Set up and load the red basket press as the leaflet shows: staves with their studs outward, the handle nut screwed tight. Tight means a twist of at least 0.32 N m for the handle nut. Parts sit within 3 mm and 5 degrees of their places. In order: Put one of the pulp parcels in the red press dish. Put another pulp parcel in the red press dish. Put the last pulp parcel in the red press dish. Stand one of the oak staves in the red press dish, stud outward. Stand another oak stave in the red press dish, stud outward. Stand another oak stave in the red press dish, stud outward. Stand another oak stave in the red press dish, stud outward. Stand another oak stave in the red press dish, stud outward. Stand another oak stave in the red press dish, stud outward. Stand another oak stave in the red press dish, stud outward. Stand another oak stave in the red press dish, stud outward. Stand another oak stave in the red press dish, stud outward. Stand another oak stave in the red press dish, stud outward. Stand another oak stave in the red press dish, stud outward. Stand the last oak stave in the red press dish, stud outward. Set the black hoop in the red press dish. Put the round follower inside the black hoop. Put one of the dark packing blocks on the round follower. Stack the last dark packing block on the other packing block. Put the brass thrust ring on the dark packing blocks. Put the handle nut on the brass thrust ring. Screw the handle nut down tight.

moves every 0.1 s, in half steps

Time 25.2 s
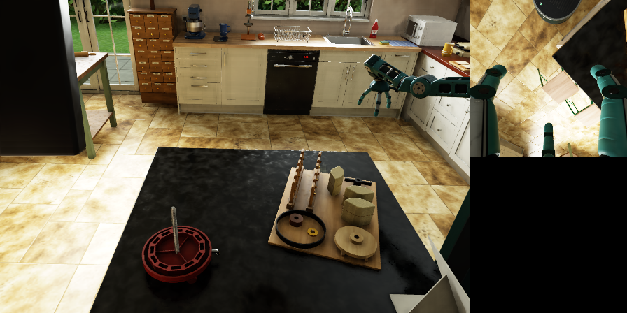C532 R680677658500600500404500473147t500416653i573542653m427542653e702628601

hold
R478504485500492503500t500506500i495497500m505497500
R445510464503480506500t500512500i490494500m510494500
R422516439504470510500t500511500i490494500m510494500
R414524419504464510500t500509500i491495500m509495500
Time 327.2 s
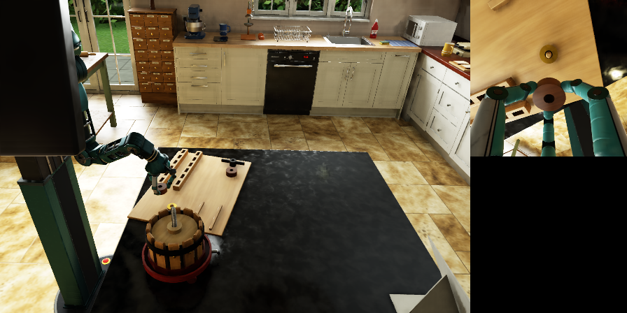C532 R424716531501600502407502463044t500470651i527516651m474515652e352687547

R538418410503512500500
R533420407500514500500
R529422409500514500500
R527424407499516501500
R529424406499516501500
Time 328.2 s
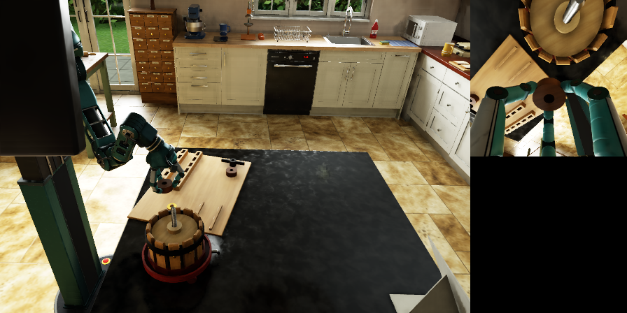C532 R441676482501600503400501492044t500470651i527516651m474515652e389666510

R537450395497520500500
R539472393496518501500
R539492399494516500500
R528508428494510500500
R518514464
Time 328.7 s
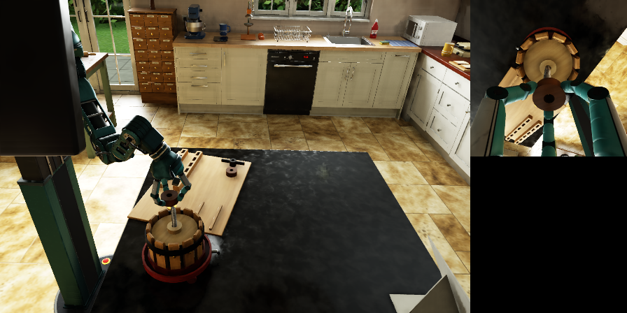C532 R449670457500600502400500506044t500470651i527516651m474515652e396650496

R509512489496500499500i465481479m537477475
hold
hold
Ri465481479m537477475
Ri465481479m537477475
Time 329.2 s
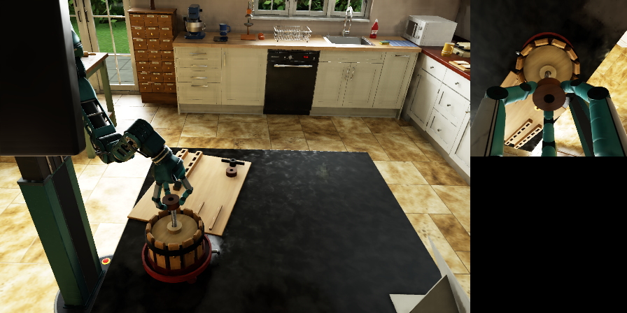C532 R451672455500600500400500507044t500470651i527516651m474515652e396650496

Ri465481479m537477475
Ri465481479m537477475
Ri465481479m537477475
Ri465482479m537477475
Ri465482479m537477475
Ri465482479m537477475
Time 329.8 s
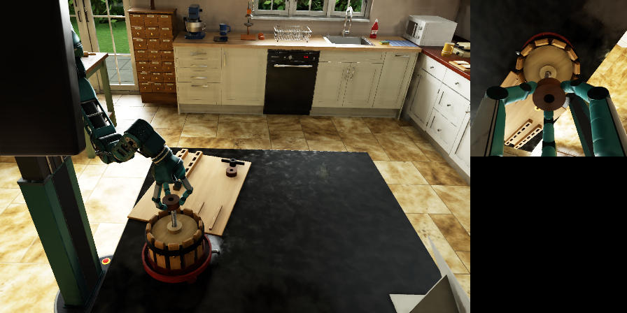C532 R451672455500600500400500507044t500470651i527516651m474515652e396650496

Ri465482479m537477475
Ri465482479m537477475
Ri465482479m537477475
Ri465482479m537477475
Ri465482479m537477475
R503504500i465482479m537477475
R504508499i465482479m537477474
R504510499i464482479m537477474
R503510500i464482479m537477475
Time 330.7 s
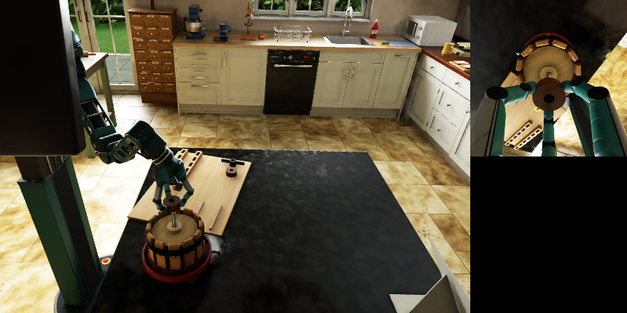C532 R451673454500600500400500507044t500470651i527516651m474515652e396650497

R501512501i464482479m537477475
R499512501i464482479m537477475
R499508501i464482479m537477475
Ri464482479m537477475
R500500500i464482479m537477475
Ri464482479m537477475
Ri464482479m537477475
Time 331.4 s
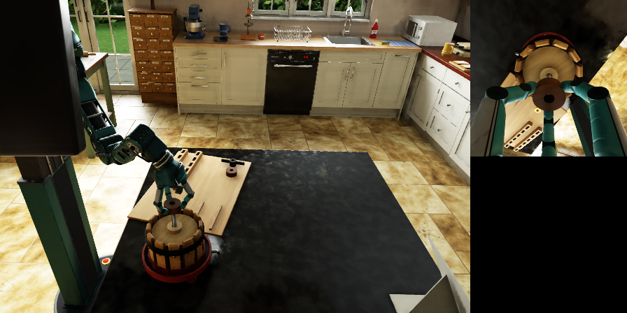C532 R451675454500600500400500507044t500470651i527516651m474515652e395652497

R500508500i464482479m537477474
R500522500i464483479m537477474
R500540500i464483479m537477474
R500554500i464483479m537477474
R500554500i464483479m537477474
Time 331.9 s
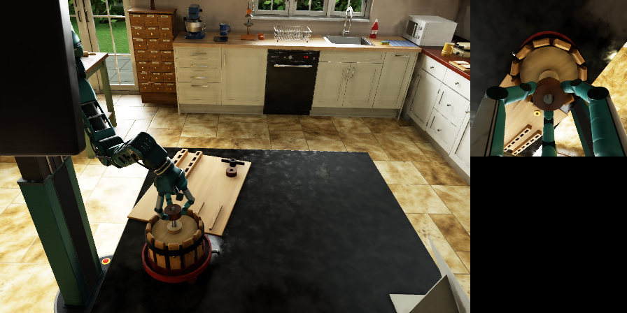C532 R452683454500600500400500507044t500470651i527516651m474515652e394655499

R500544500i464483479m537476474
R499532501i464483479m537476474
R499526501i465483479m537476474
R500520500i465483479m537476474
R500514500i465483479m537476474
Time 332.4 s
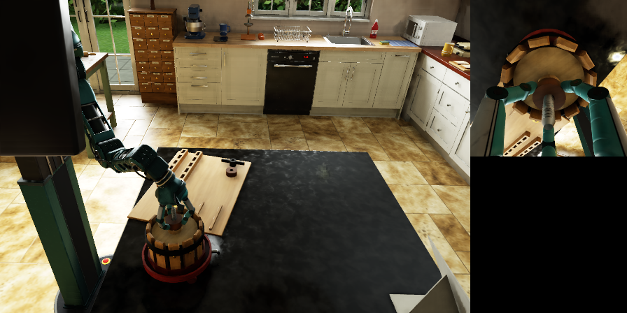C532 R451692454500600500400500507044t500470651i527516651m474515652e392658501

R500506500i465483480m537476474
Ri465483480m537476474
Ri465483480m537476475
Ri465483480m537476475
Rt499527487i466484481m536477476
Rt500514495i482492493m519488491
Rt500499500i500500501m501500500
Ri501500500m499500500
Rt500499500i501501500m499501500
Rt500499500i501501500m499501500
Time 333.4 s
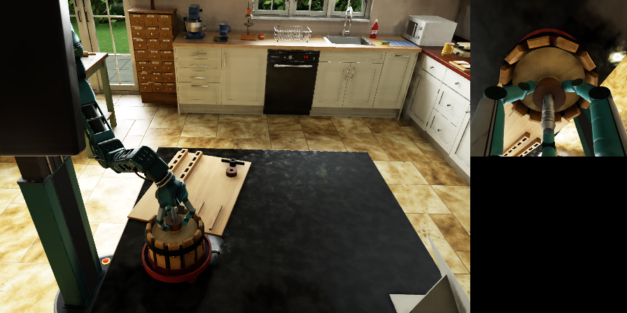C532 R451693454500600500400500507049t500468652i529517652m472516652e392658501

Rt500497500i502501500m498501500
Rt500490500i508505500m491505500
Rt500485500i513507500m487507500
Ri510506500
Rt500494501
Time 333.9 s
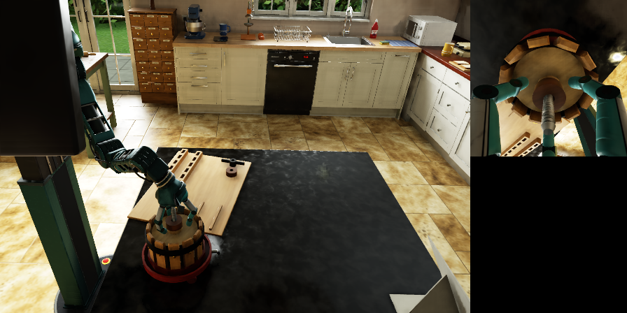C532 R451693454500600500400500507077t500453652i540523652m460523653e392658501

Rt500498501
hold
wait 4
R500476500
R500442500
R503410509503500506500
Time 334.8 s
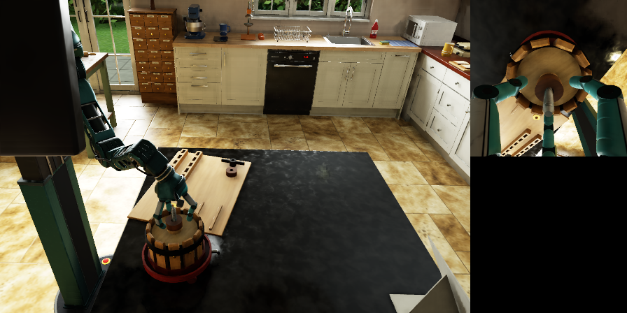C532 R451685455500600500400500507079t500452653i541524652m458524652e393656500

R504394521504500513500
R519406548505498523500
R538438583505496531500
R556472604507492530500
R566496609505490523500
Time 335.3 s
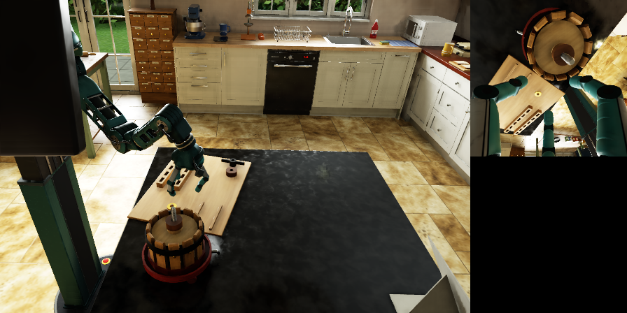C532 R458668470481598504402481503079t500452653i541524652m458524652e408643503

R566514609505490517500
R563526606505492511500
R558534603507492507500
R553538604507490504500
R550542607506490503500
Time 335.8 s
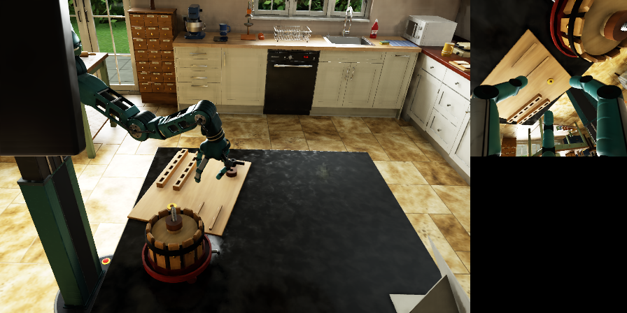C532 R475676501469595507405470492079t500452653i541524652m458524652e419639517

R546546608504490501500
R542548610506488500500
R536550610504488499500
R531548609503488497500
R526548611504488496500
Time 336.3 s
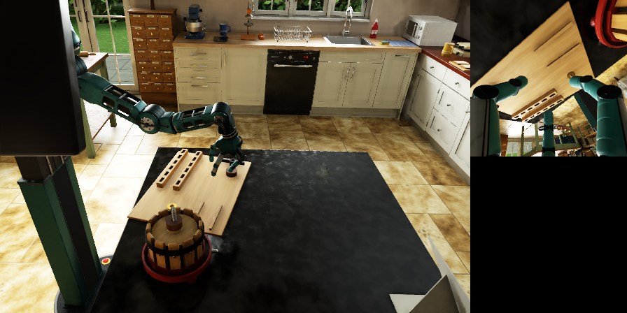C532 R485688530468594507407470481079t500452653i541524652m458524652e423640533

R523546614504486493500
R522544615502484490500
R522540618500482489500
R521538619499480484500
R519532621499478479500
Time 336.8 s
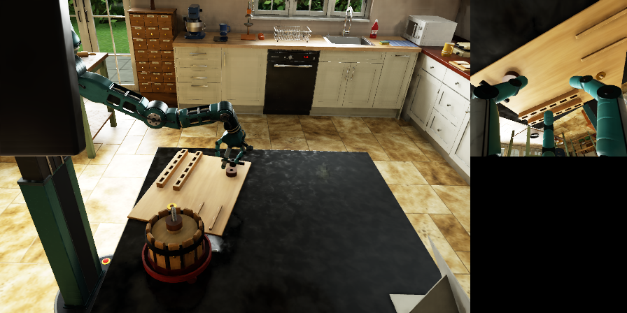C532 R491700561477597502408479466079t500452653i541524652m458524652e423643549

R519524621500476475500
R519516618501474472500
R518510616501474469500
R513506585500480475500
R506502541
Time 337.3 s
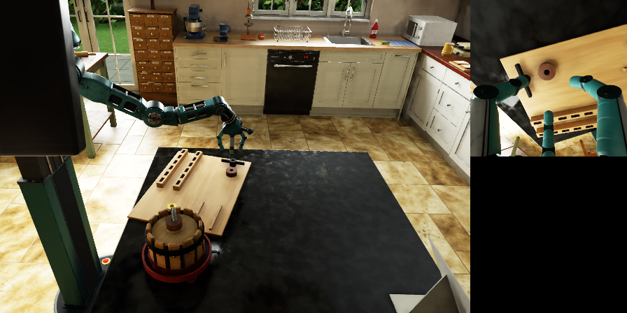C532 R496703588499600499415499447079t500452653i541524652m458524652e418649564

R503500506501498496500
hold
hold
hold
hold
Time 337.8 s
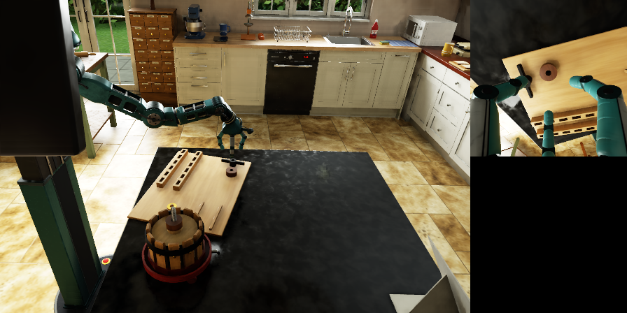C532 R496703587500600500415500447079t500452653i541524652m458524652e417650564

R499502501
R500510500e500510500
R500526500e500526500
R500542500e500538500
R500552500e500542500
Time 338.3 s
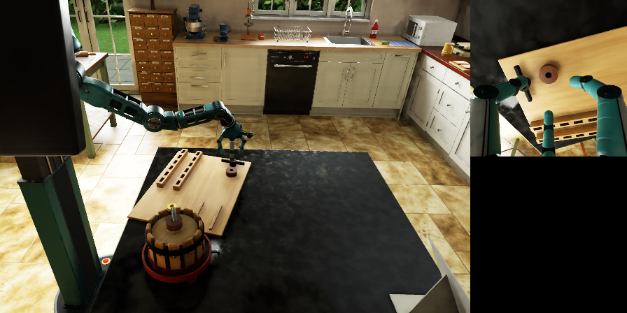C532 R496710587500600500415500447079t500452653i541524652m458524652e417654564

R500550500e500542500
R500542500e500540500
R500536500e500538500
R500536500e500538500
R500534500e500540500
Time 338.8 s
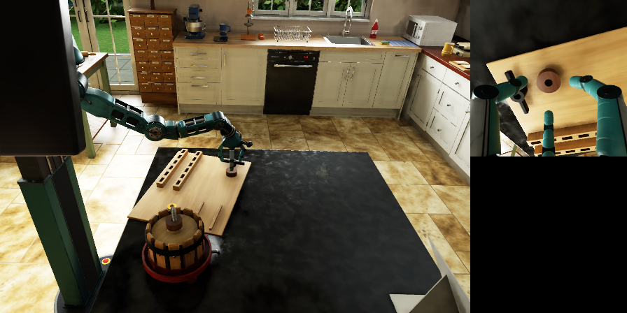C532 R496721588500600500415500447079t500452653i541524652m458524652e417665564

R500522500e503536500
R500508500
hold
hold
hold
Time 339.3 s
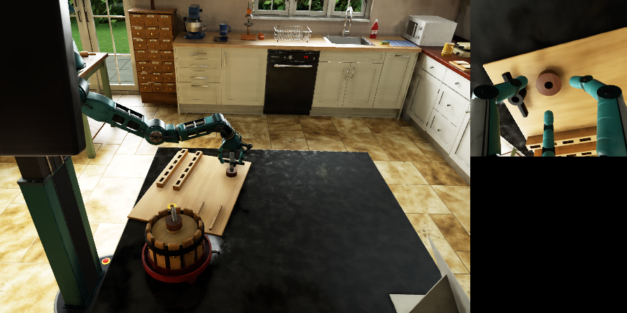C532 R496723588500600500415500447079t500452653i541524652m458524652e417669564

hold
hold
R500502500
R500502500
hold
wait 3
